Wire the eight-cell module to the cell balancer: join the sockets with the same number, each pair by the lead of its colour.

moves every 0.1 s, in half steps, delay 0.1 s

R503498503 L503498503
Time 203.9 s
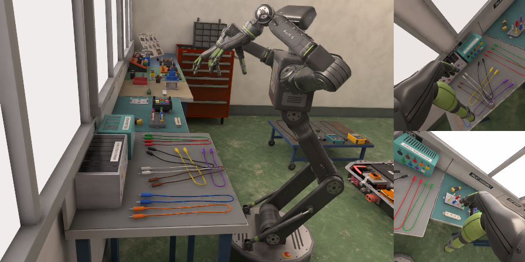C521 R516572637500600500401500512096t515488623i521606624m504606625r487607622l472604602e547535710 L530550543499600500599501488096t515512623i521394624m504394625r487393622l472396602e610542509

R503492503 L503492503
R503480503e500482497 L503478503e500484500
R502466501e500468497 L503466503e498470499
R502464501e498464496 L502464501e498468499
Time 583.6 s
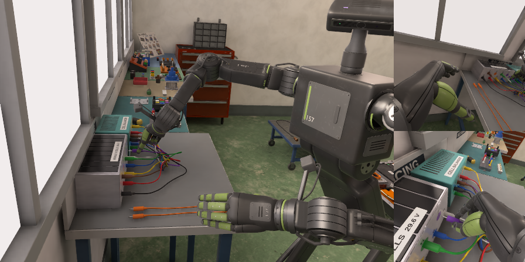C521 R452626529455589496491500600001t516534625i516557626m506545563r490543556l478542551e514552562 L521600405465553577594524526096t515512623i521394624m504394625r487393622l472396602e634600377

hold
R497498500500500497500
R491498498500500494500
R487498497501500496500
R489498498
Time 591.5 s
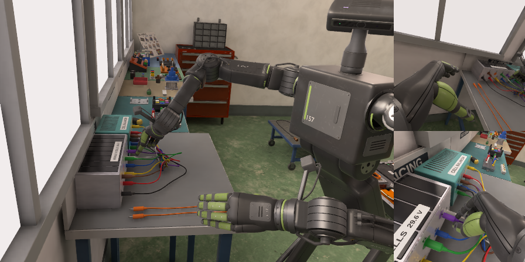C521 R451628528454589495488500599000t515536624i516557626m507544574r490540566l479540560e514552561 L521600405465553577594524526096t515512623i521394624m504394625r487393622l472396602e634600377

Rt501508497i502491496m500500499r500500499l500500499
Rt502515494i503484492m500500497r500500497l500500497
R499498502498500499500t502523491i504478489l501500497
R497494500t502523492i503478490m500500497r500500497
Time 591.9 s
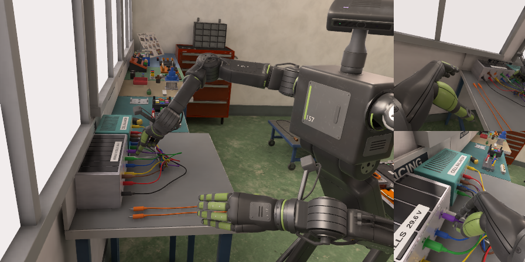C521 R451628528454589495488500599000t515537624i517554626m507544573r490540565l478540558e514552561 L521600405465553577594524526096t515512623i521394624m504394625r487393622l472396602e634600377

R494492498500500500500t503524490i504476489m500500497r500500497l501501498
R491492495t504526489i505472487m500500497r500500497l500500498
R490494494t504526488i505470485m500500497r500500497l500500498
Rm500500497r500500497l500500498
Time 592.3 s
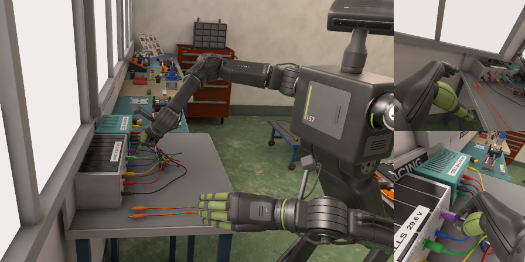C521 R451627528455589495488500599000t514541623i516555626m507544569r490540561l479540555e514552560 L521600405465553577594524526096t515512623i521394624m504394625r487393622l472396602e634600377

Rm500500497l500501498
hold
Rm500500497r500501498l500501498
R490494494
R489494488
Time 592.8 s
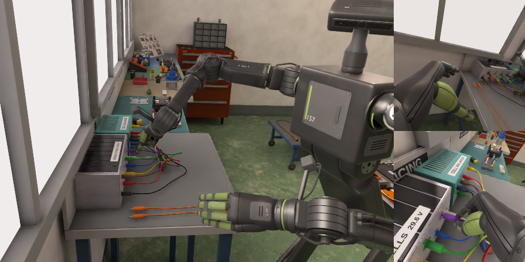C521 R451627528456589495489500599000t513541623i516556626m507544565r490540558l478541553e514552560 L521600405465553577594524526096t515512623i521394624m504394625r487393622l472396602e634600377

R487494484m500501498r499501499l500501499
R485494484
R481494489
R478492489r500502499
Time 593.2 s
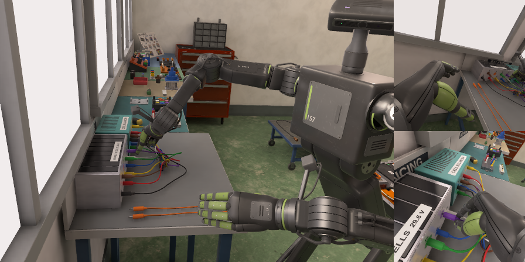C521 R451627527456590496489499599000t514541623i516556626m507545563r490541556l478542551e513552558 L521600405465553577594524526096t515512623i521394624m504394625r487393622l472396602e634600377

R477492490
hold
hold
hold
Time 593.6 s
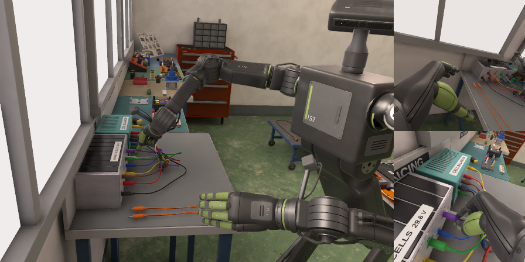C521 R450627527456590496489499599000t514542623i516557626m507545562r490543556l478542551e513553558 L521600406465553577594524526096t515512623i521394624m504394625r487393622l472396602e634600377

hold
R495496496t504522490i506471486m500500501r500500501
R504496501t503509496i503485493m500500502r500499502l500500502
R509480502t501492500i500503498m500500506r500498506l501497505
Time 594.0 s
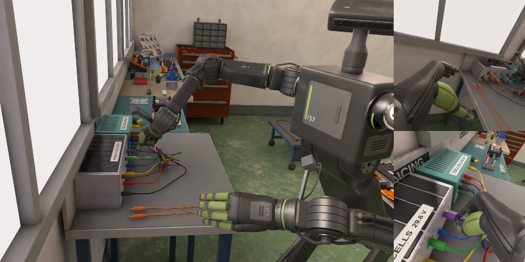C521 R450628527455589495489500599000t515542623i516556626m507545563r490543556l478542551e513553558 L521600405465553577594524526096t515512623i521394624m504394625r487393622l472396602e634600377

R515462495t500485501i499510499m500499506r500497507l501497507
R528450464499498502500t500484501i499511499m500499505r500499507
R540458432500496500500t500490501l500500504
R541478409i500503500m500500502r500500502l500500502
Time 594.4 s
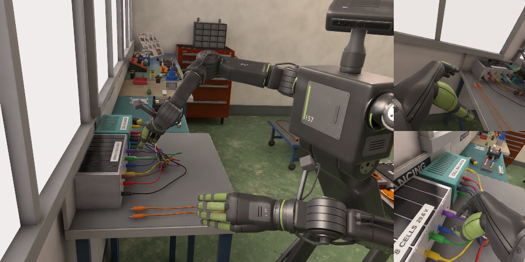C521 R454621522455589494487500599013t515527624i515566625m507544569r490540564l479539558e514549560 L521600405465553577594524526096t515512623i521394624m504394625r487393622l472396602e634600377

R536494399500496500500t500501500m499500502r500500502
R533500397500496500500t500501500r500500501
R535500398m500500502
R536498399500496500500i500499500m500500502e503506408
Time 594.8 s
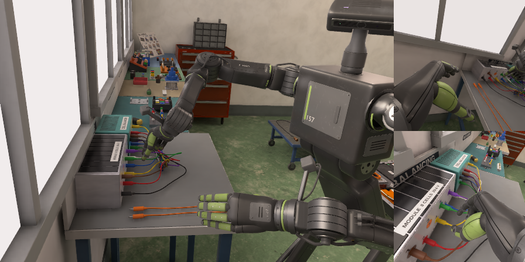C521 R461619500455589493484500599014t515527624i515568625m506544571r490540566l478539559e512549545 L521600405465553577594524526096t515512623i521394624m504394625r487393622l472396602e634600377

R536498399m500500502
R535500401500496500500m500500502
R534508405
R529520420498496499500
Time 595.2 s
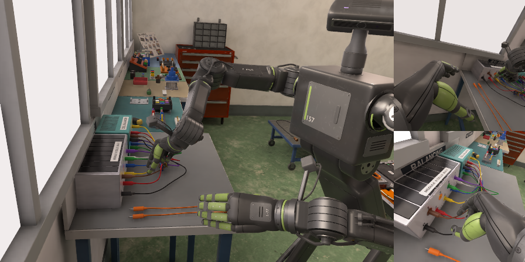C521 R469620478456589493482499598014t515527624i515567625m506544574r490540566l478539559e514551526 L521600405465553577594524526096t515512623i521394624m504394625r487393622l472396602e634600376

R523534433
R516546456499498502500
R511556475
R505558491
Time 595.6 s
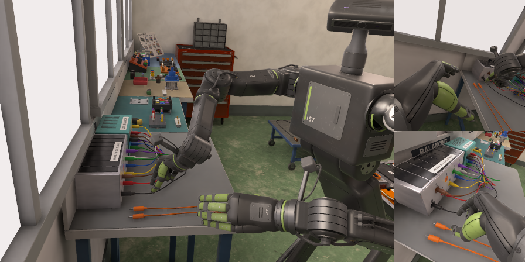C521 R473628465456589492481499598014t515527624i515567625m506544574r490540566l478539559e518558512 L521600405465553577594524526096t515512623i521394624m504394625r487393622l472396602e634600376

R502556501
R499552504
R495546503
R481528497
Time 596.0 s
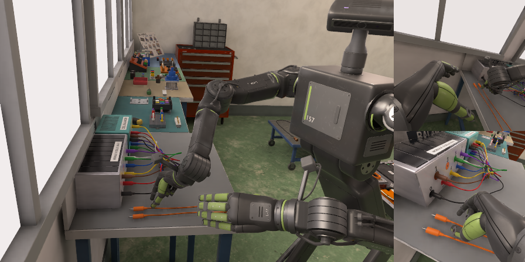C521 R473641464456589492481500598014t515527624i515567625m506544574r490540566l478539559e520566508 L521600405465553577594524526096t515512623i521394624m504394625r487393622l472396602e634600376

R469508497
R467498495
R471498497e515522486
R483498498e511520493
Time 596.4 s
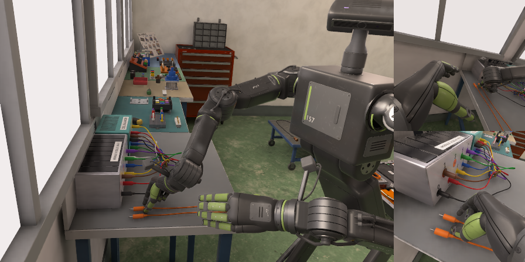C521 R467643463456589492481499598014t515527624i515567625m506544574r490540566l478539559e523571504 L521600405465553577594524526096t515512623i521394624m504394625r487393622l472396602e634600376

hold
hold
R502496504
hold
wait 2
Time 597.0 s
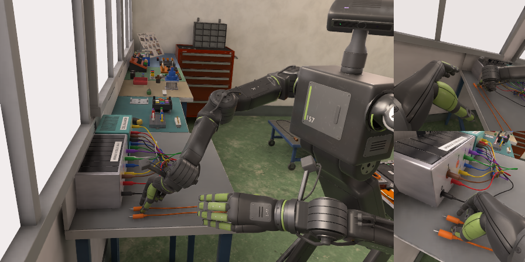C521 R465643462456589492481500598014t515527624i515567625m506544574r490540566l478539559e524573503 L521600405465553577594524526096t515512623i521394624m504394625r487393622l472396602e634600376

hold
R502498504
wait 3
R499504504t500504500i500497500
R499508504
R499506504t500504500i500497500
Rt500504500i500497500
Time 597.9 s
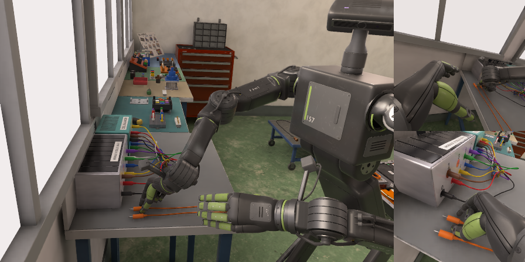C521 R465644462455589491480500598010t515529624i516565625m506544574r490540566l478539559e524573503 L521600405465553577594524526096t515512623i521394624m504394625r487393622l472396602e634600376

Ri500497500e503512503
R500504506500500500500t500504500i500496500
Rt500505500i500496500
R499502507i500496500e504514501
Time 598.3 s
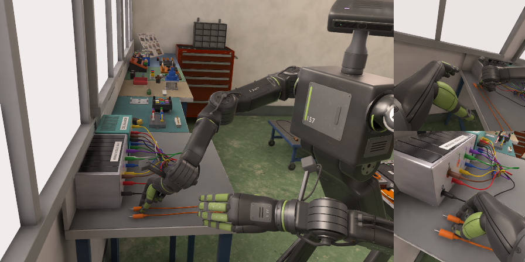C521 R465644462455589491480500598007t516531625i516562625m506544574r490540566l478539559e524574504 L521600405465553577594524526096t515512623i521394624m504394625r487393622l472396602e634600376

Rt499506499i500496500
R500500506t499506499i500496500
R502484507t500507499i500501500
R505462510t500506499i501496499
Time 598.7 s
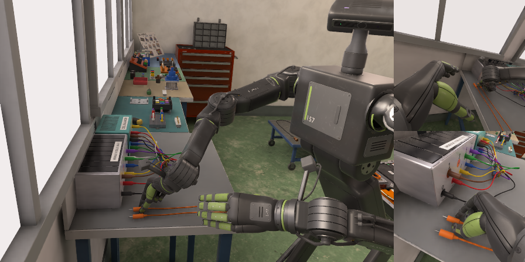C521 R465644462455589491480500598003t515533625i516558626m506544574r490540566l478539559e524575505 L521600405465553577594524526096t515512623i521394624m504394625r487393622l472396602e634600376

R515434513500502500500t501510497i502488496m500500497r500500498l500500498
R527416521t501508497r500500497l501500497
R528414538500504500500i502489496m500500497r500500497
R523424556t501511496i502489496m500500497r500500497l501501497
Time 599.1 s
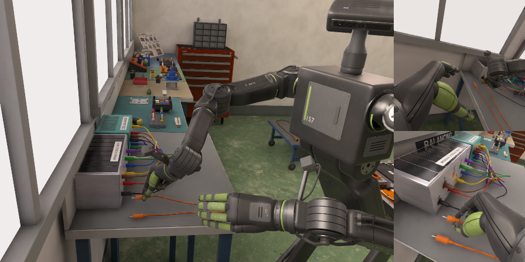C521 R468632465455589491481500598001t515535625i516558625m506544572r490540564l479539558e519567511 L521600405465553577594524526096t515512623i521394624m504394625r487393622l472396602e634600376

R512444579500504500500t502513496i502488496m500500497r500500497e473450577
R503462592498504499500t502515495i502487495m500500497r500500497l500500498e479454582
R496476600t502517494i502485494m500500497r500500497l500500498e484464586
R495482601501504498500t502518494i502483493m500500497l500500498
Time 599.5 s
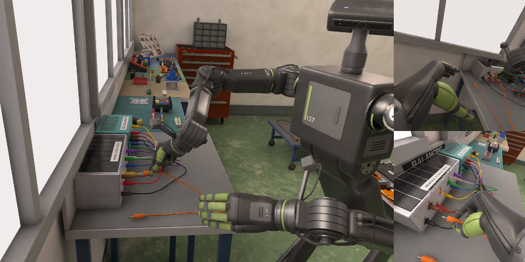C521 R470619480455589492483500599001t515535624i516557625m506544569r490540561l479540555e513556528 L521600405465553577594524526096t515512623i521394624m504394625r487393622l472396602e634600377

R496482600t502512496i502488496m500500497r500501497l500501498
R496482600t502511497i502490497m500500497l500501498
R494486600500502500500t501508498i501493498m500500497
R491488600500504500500m500501498r499501499l500501499
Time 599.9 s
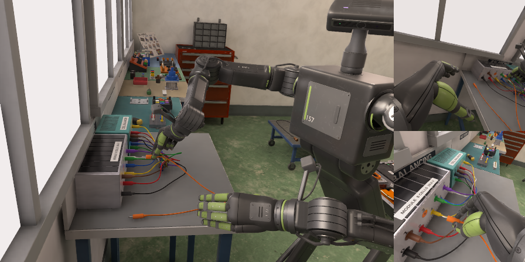C521 R469616501455589493485500599001t515535624i516557625m507544565r490541557l479541552e512551548 L521600405465553577594524526096t515512623i521394624m504394625r487393622l472396602e634600377

R491492600i501492497
R488496600r499501499
R486500599500502500500
R486500599500504500500
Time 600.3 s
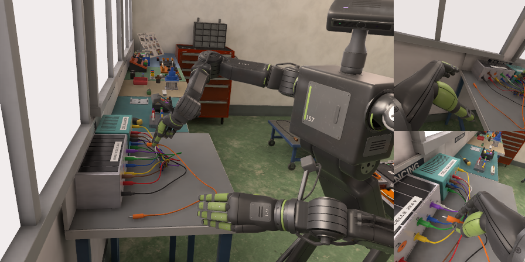C521 R467615522455589493486500599002t515534625i516557625m507545563r490542557l478542551e516550567 L521600405465553577594524526096t515512623i521394624m504394625r487393622l472396602e634600377

R488498597
R488498597502502501500
R488500597502502501500
R486500599
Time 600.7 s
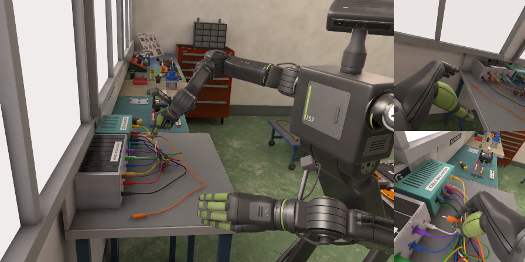C521 R464615543455589494488500599002t515534625i516557625m507545563r490542556l478542551e523551583 L521600405465553577594524526096t515512623i521394624m504394625r487393622l472396602e634600377

R486500599500502500500
R486500596500504500500
R483506588
R478512578
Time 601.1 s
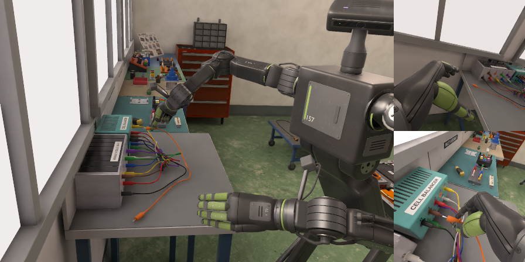C521 R460616565455589495490500599002t515534625i516557625m507545563r490542556l478542551e532553596 L521600405465553577594524526096t515512623i521394624m504394625r487393622l472396602e634600377

R474520564
R470524551502502501500
R469526536t501510497r500501500
R469526526t502512496i502490496
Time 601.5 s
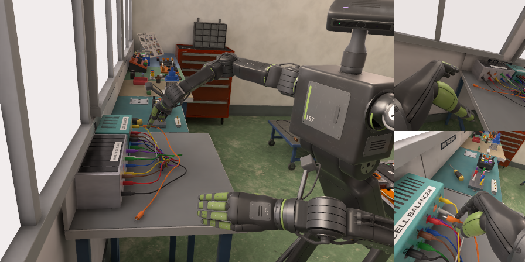C521 R454620579455589496491500600002t515534625i516557625m507545563r490542556l478542551e535555600 L521600405465553577594524526096t515512623i521394624m504394625r487393622l472396602e634600377

R473524522t502513495i502488495
R479520519500502500500t501511496i501490496r500501499
R490510512t501509497i501492497
Rt501508498i501493498
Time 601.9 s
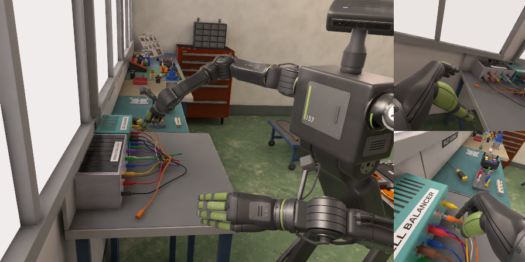C521 R448626584455589496492500600001t516535624i516557625m507545563r490543556l478542551e533557597 L521600405465553577594524526096t515512623i521394624m504394625r487393622l472396602e634600377

hold
Rt500508498
hold
R501498498
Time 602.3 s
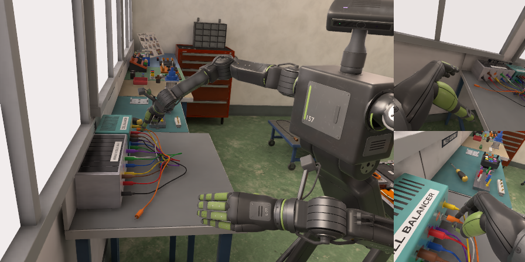C521 R447626585455589497492500600002t516535624i516557625m507545563r490543556l478542551e532557597 L521600405465553577594524526096t515512623i521394624m504394625r487393622l472396602e634600377

hold
hold
hold
hold
R497494495500492497500
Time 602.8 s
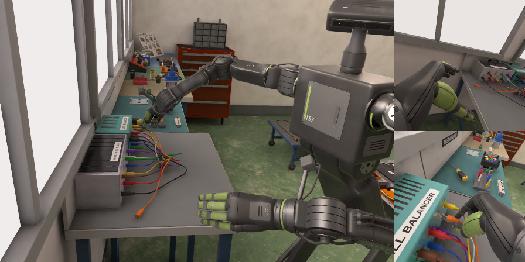C521 R447627585455589497492500600002t516535624i516557625m507545563r490543556l478542551e532557597 L521600405465553577594524526096t515512623i521394624m504394625r487393622l472396602e634600377

R489492491500486497500
R488494492500490497500
R488496495
hold
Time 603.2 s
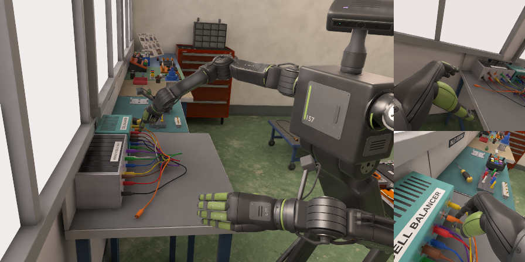C521 R445626584457590494486500599002t516535624i516557625m507545563r490543556l478542551e532557596 L521600405465553577594524526096t515512623i521394624m504394625r487393622l472396602e634600377

hold
Rt500509497i501491497
Rt500508498i501492497
hold
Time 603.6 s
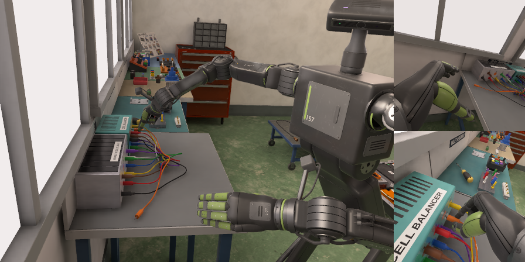C521 R444626583457590494486500599001t516535624i516557625m507545563r490543556l478542551e531557595 L521600405465553577594524526096t515512623i521394624m504394625r487393622l472396602e634600377

hold
R501498498
R503498497
hold
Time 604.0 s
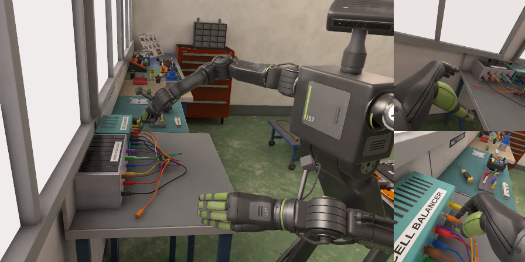C521 R444626583457590494486500599002t516534625i516557625m507545563r490543556l478542551e531557595 L521600405465553577594524526096t515512623i521394624m504394625r487393622l472396602e634600377

R501496498
hold
hold
R498496499t500510497i502491497
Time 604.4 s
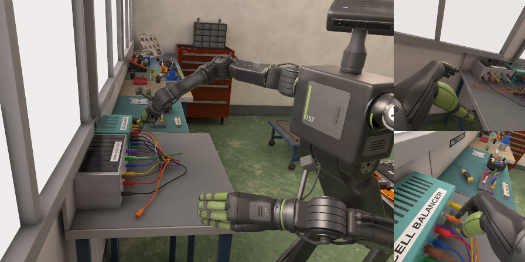C521 R444626583457590494486500599002t516535625i516557625m507545563r490543556l478542551e531557595 L521600405465553577594524526096t515512623i521394624m504394625r487393622l472396602e634600377

R496498502
R494498500t500511496i502489496
R494498498t501513495i502487495
R493496496t502515495i502485494
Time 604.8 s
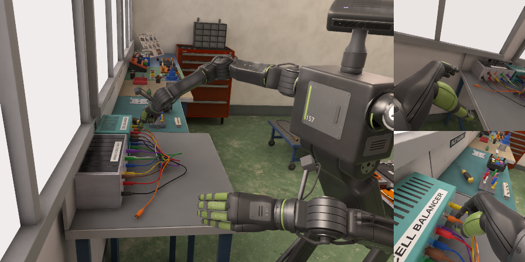C521 R443626584457590494486500599001t515535624i516557625m507545563r490543556l478542551e531557595 L521600405465553577594524526096t515512623i521394624m504394625r487393622l472396602e634600377

R493498496t503517494i503483493
Rt503519493i504481492
Rt503521492i504479491
hold
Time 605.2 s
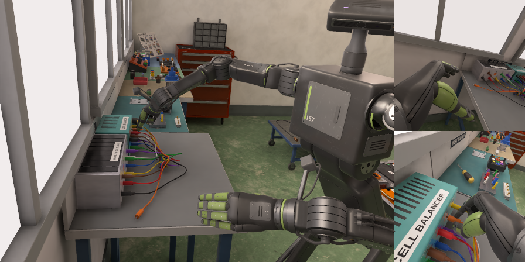C521 R442626584457590494486500599000t515537624i521555625m507545563r490543556l478542551e530557594 L521600405465553577594524526096t515512623i521394624m504394625r487393622l472396602e634600377

Rt501513495i498487494
Rt502511496i501488495r500500501
Rt502512495i502487494m500500501
Rt502510496i502488495m500499501r500499501l500500501
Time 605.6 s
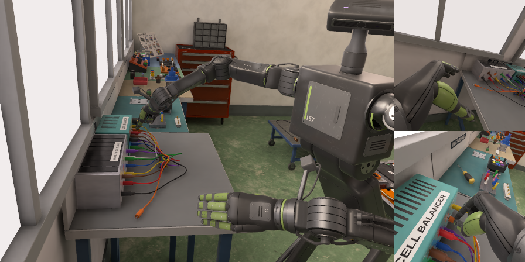C521 R442625583457590494486500599000t515542622i517553624m507545563r490543556l478542551e530557594 L521600405465553577594524526096t515512623i521394624m504394625r487393622l472396602e634600377

R504504498t501503499i500495498m500499505r500499502
Rt501494501i499505500m500497506r500498506l501498505
Rt499490502i498509501m500499509r500497506l501497506
Rt499489502i498510501r500499507l501498506
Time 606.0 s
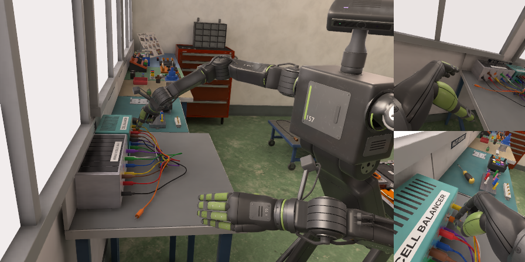C521 R442625583457590494486500599000t516540623i517555624m507543569r490541560l478540554e530557594 L521600405465553577594524526096t515512623i521394624m504394625r487393622l472396602e634600377

Rt499492502i498508502
R507500501t500497501r500500502
R516502500500502503500i500500501r500500501l500500501
R520504501499504504500i500498500
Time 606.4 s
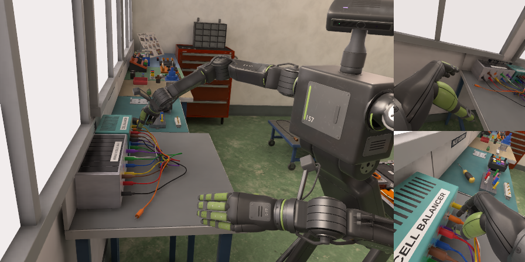C521 R442626583457590494486500599008t514531625i515565626m507543574r490540566l479539559e530557594 L521600405465553577594524526096t515512623i521394624m504394625r487393622l472396602e634600377

R520506501499502504500
R517506502499502504500
hold
R506498500
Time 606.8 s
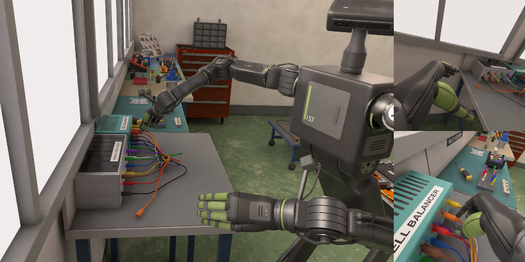C521 R446628583454589494488500599007t515531625i515563626m507543574r490540566l478539559e532557596 L521600405465553577594524526096t515512623i521394624m504394625r487393622l472396602e634600377

hold
hold
R501494498t500507500i501493500
R503494497
R503494497t500507499i501493499
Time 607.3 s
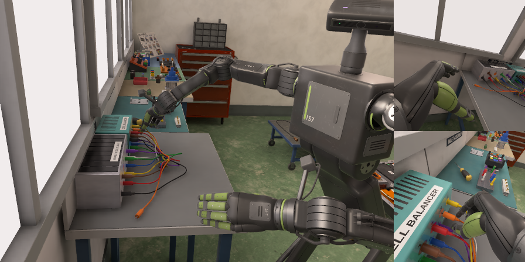C521 R446628583454589494488500599005t515532625i515561626m507543574r490540566l478539559e532557597 L521600405465553577594524526096t515512623i521394624m504394625r487393622l472396602e634600377

Rt500506499
Rt500502499
Rt501511496i502487496m500500499r500500499l500500499
Rt502521491i504477490m500500497r500500497l501500497
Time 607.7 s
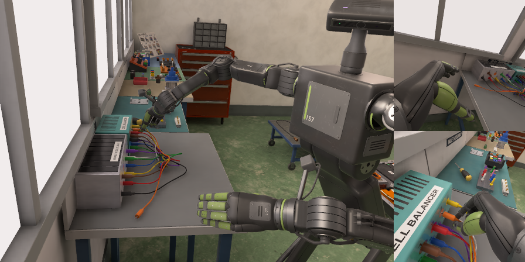C521 R446628583454589494488501599000t515538625i516557626m507543574r490540566l478539559e532557597 L521600405465553577594524526096t515512623i521394624m504394625r487393622l472396602e634600377

Rt504528487i506471485
R498496499m500500497r500500497l501501497
R495494496m500500497r500500497l501501497e492492491 Le497500500
R492494493i505473486m500500497
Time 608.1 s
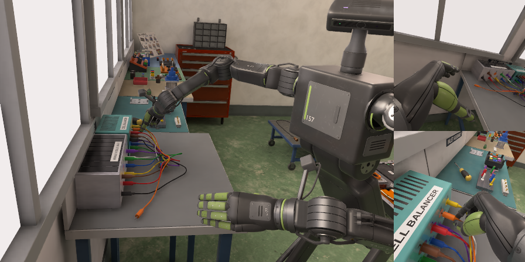C521 R446628583454589494488500599000t515540624i516554625m507543571r490540563l479539556e532557597 L521600406465553577594524526096t515512623i521394624m504394625r487393622l472396602e634600377

R489494491m500500497r500500497l500500498
hold
R492494493m500500497r500501497l500500498
hold
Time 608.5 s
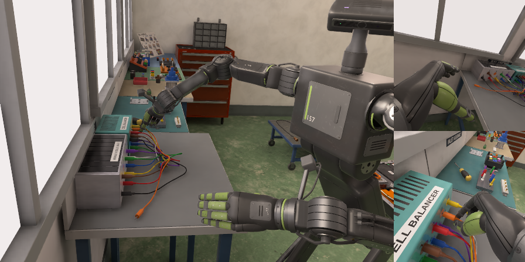C521 R446627583455589494489500599000t515540623i516555625m507543567r490540560l479540554e531556595 L521600406465553577594524526096t515512623i521394624m504394625r487393622l472396602e634600377

Rm500500497r500501498l500501498
hold
R490494497
R486492498m500501499r499501499l500501499
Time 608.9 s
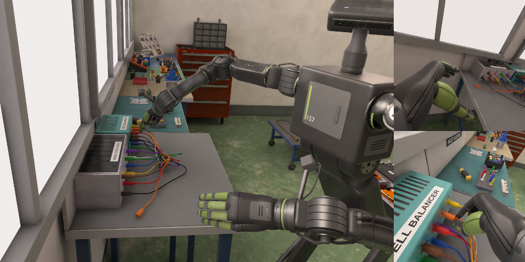C521 R446627583455589494489500599000t515540623i516555625m507544564r490541557l478541551e531556595 L521600406465553577594524526096t515512623i521394624m504394625r487393622l472396602e634600377

R484492497
R482492490
R482492487
R480492486
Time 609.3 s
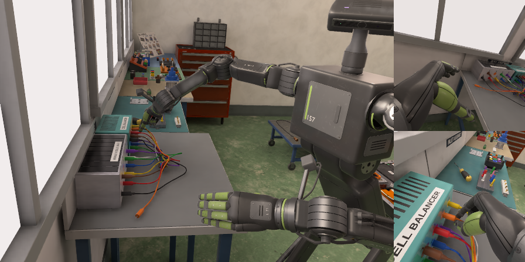C521 R445627584455589495489500599000t514540623i516555625m507545563r490542556l478542551e531556595 L521600406465553577594524526096t515512623i521394624m504394625r487393622l472396602e634600377

hold
hold
R494494492t505525488r500501499
R505494494t504516493i504481491m500500502r500500501l500499501
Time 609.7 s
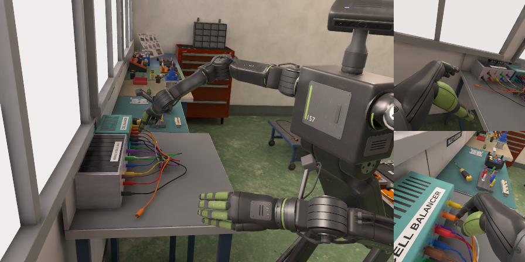C521 R444627583455589495489500599000t514541623i516555625m507545563r490542556l478542551e530556594 L521600406465553577594524526096t515512623i521394624m504394625r487393622l472396602e634600377

R510478495499496502500t502500499i501498498m500500504r500499504l501499503
R515460489500492500500t500488501i499510500m499499509r500499506l501498507
R522450459500484503500t500485501i499510499r500499505l501499505
R528458424500478503500i499511500
